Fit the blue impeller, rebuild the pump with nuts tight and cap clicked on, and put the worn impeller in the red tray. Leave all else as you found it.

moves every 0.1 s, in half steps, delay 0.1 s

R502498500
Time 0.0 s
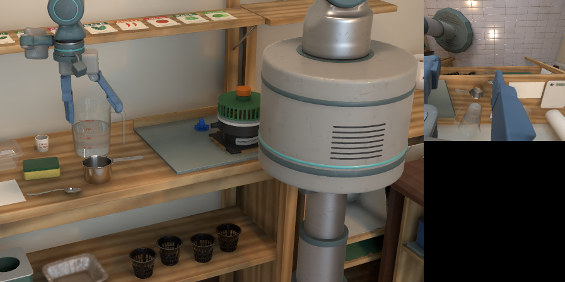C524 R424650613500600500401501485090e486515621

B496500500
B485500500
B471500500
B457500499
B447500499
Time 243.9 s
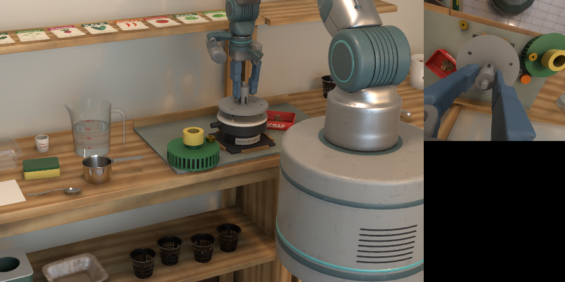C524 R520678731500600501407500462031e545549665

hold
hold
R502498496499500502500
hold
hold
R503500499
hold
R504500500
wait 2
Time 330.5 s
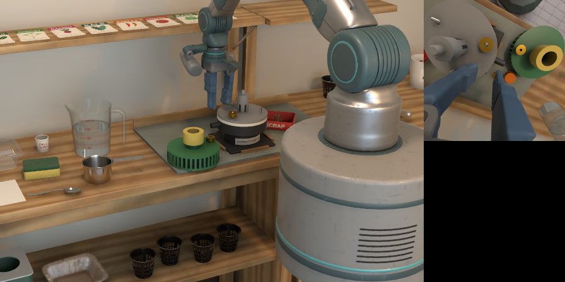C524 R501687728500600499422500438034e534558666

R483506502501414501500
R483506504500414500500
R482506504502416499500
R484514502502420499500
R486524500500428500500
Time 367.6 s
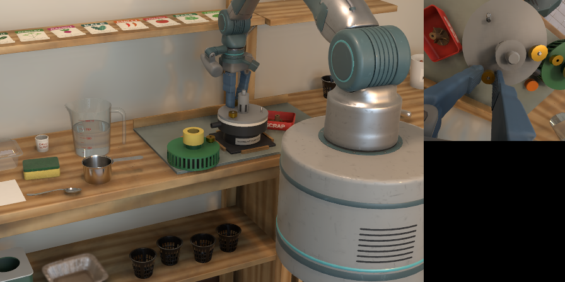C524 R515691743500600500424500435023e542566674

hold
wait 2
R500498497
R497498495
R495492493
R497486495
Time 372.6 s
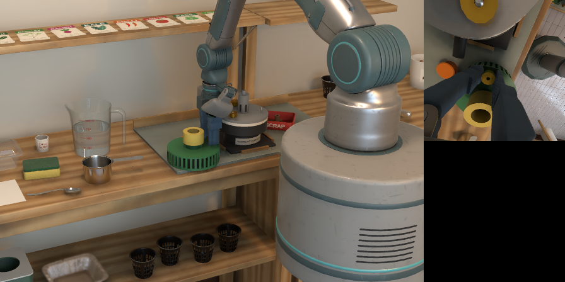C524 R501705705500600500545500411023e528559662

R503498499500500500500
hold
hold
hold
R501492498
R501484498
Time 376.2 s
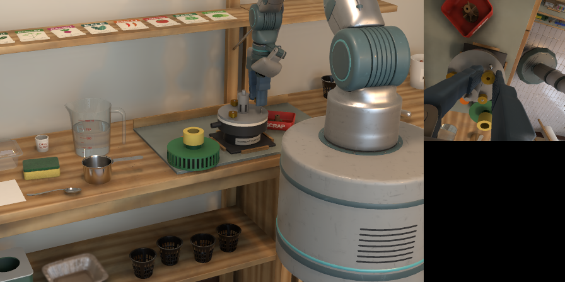C524 R536684728499600500539500408023e553547667

R512500503
R512500503
R510500502499500502500
R509504500
R504506500
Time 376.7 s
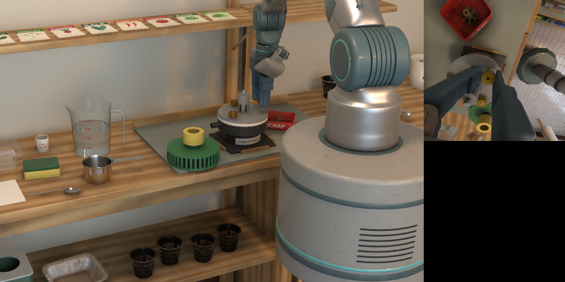C524 R538684729499600499539500408023e554548668

R501508498
R501508498
R501510498
R501508498
R501510498
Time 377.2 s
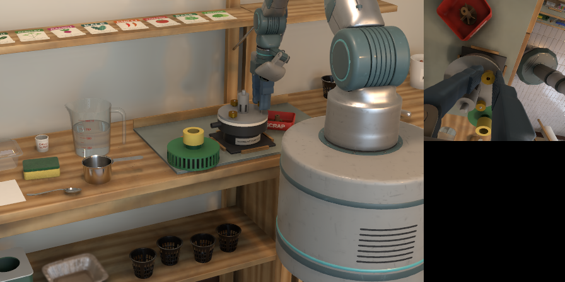C524 R538687729499600499539500408023e555550669

R501510498
R501510498
R501508498
R501504498
hold
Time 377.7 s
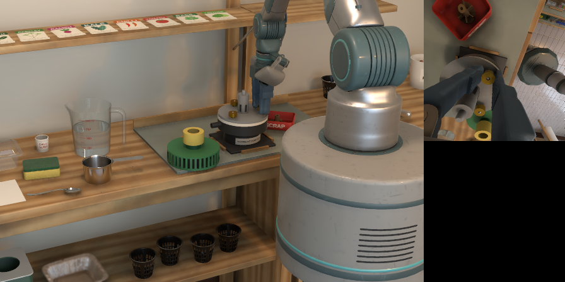C524 R538691729499600499539500408023e554552671

hold
R497498497501546498492
R493500495501592498500
R490500497501610498500
R492500497500610500500
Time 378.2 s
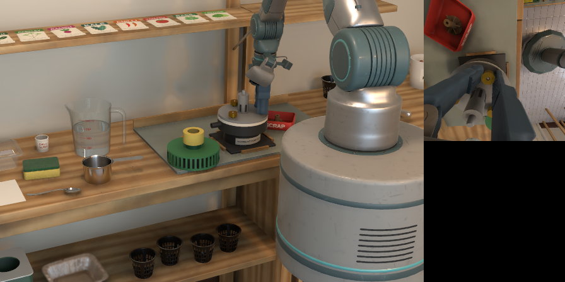C524 R537691729500600500498500400023e553552670

R492500501500612500500
R492500502500612500500
R495500503501612502500
R496500504501612501500
R498500506500612500500
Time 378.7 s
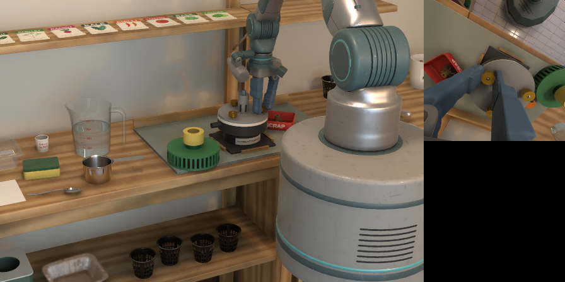C524 R535691730500600500414500449023e552553670

R500500504500612500500
R503500505498612500500
R504500506500612500500
R507500505500612500500
R508500503498612501500
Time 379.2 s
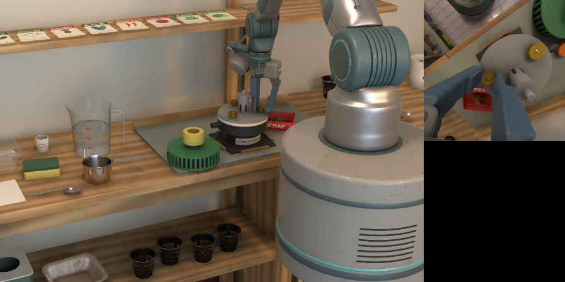C524 R534691733500600500412500547023e551555671

R510500501498614501500
R511500500497614500500
R511500498498612499500
R512500496498612499500
R511500494498612500500
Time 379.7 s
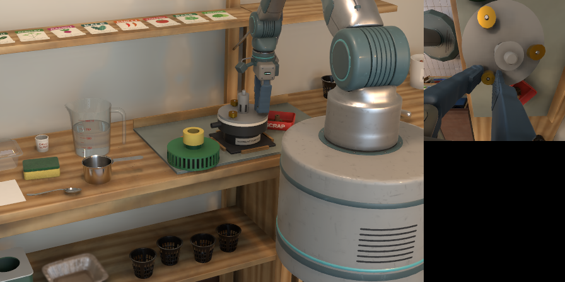C524 R537691734500600501494499600023e553555672

R510500492498604500500
R506500492498566500500
hold
hold
R500500496498500501500
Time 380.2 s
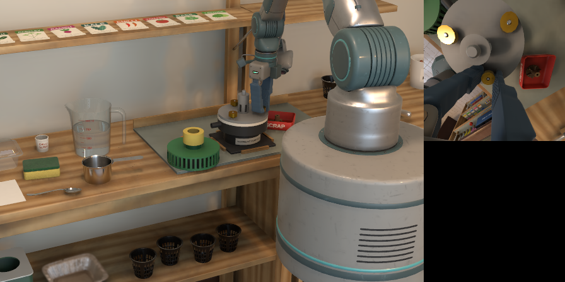C524 R538691734500600501552499586023e554555672

R501498497500500500500
hold
hold
hold
R501498497500500500500
hold
hold
hold
R501498497500500500510
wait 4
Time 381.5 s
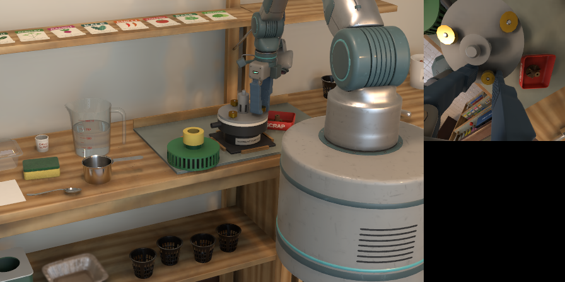C524 R538691734500600501552499585033e554555672

R497498499498472501500
R495498503498426501500
R490498503500396500500
R488496502502390499500
R488496497502390500500
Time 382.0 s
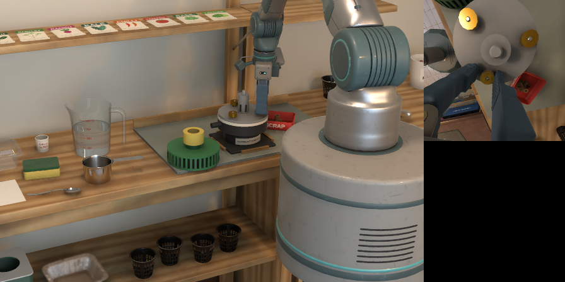C524 R537691735500600500500500600033e553556672

R489498493500388500500
R488498490500388500500
R491498488500388500500
R493496486500388500500
R494498479500388500500
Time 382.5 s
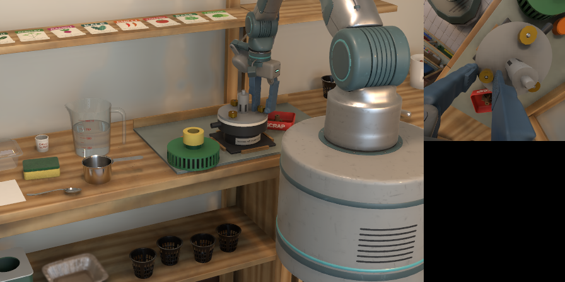C524 R534691734500600500415500552033e552556672

R494498478502388499500
R500496484502388500500
R506498486500388500500
R505498483500388500500
R505500481501388498500
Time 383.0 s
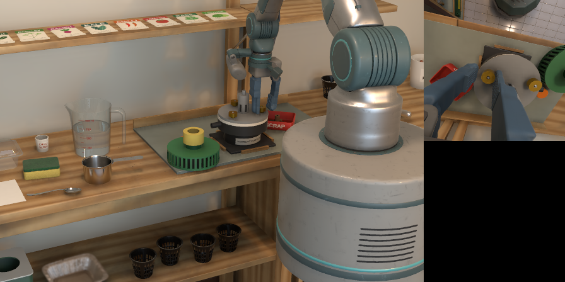C524 R534690730499600500411499455033e551554671

R509500487501388498500
R514498491501388499500
R517496496502390499500
R516496498500390500500
R516498499500388500496
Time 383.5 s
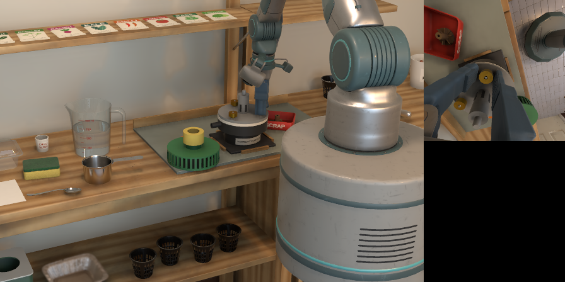C524 R537691728500600500492500400033e552552670

R512498500500416500500
R505496503500460498483
hold
hold
R500498496
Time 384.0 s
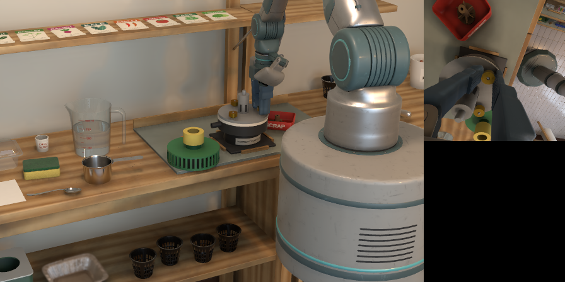C524 R538691729501600500540500408023e553552670

R500498496500502500492
R498498495500530500500
R493498495502574501500
R491500497501604503500
R488500498500612502500
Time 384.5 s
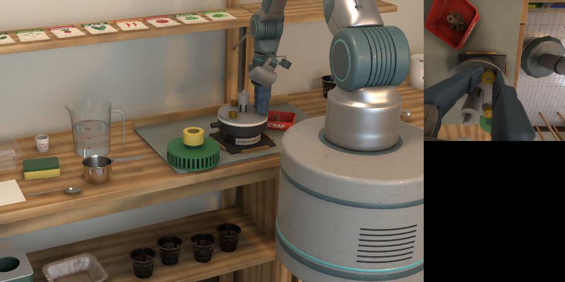C524 R537691728501600500507500400023e553552670

R490500500500614502500
R490500502500614502500
R491500504501614502500
R492500506501612502500
R495500506502612501500
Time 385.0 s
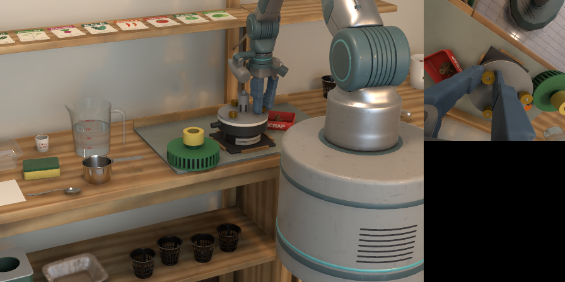C524 R535691730501600500418500442023e552553670

R498500508502612501500
R499500508498614499500
R501500508498614500500
R505500508500614500500
R506500506500612500500
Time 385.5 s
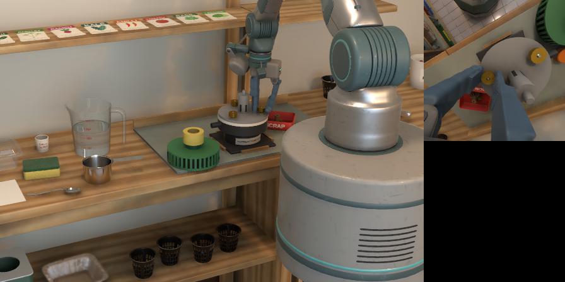C524 R534691732500600500408500539023e551555671

R507500505500612500500
R511500504497614500500
R512500501500614500500
R512500499500612500500
R511500497498612500500
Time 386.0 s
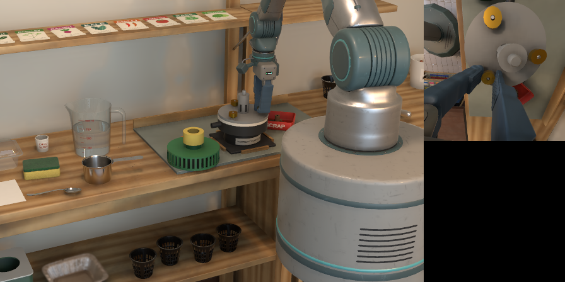C524 R537691734500600500486500599023e553555672

R512500495498612500500
R509500494498584500500
R504500494500540500500
hold
hold
